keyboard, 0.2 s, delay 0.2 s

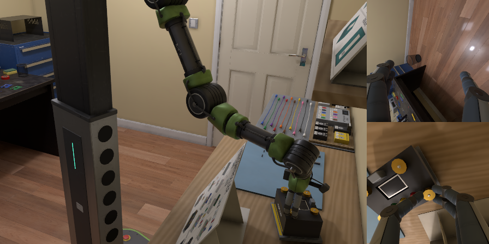R 363 671 849, -1 100 -1, -50 -1 -87, 15, tips 0 -16 144, 12 16 146, -12 16 146. L -614 702 1833, 5 74 67, -11 67 -73, 126, tips 0 75 145, 12 -74 147, -12 -74 147. Base. Camera 1620, 1 41 91, 100 -3 0

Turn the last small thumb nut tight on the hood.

R> r2 e16 x15 thumb 0 -3 1 index 0 2 1 middle 0 2 1
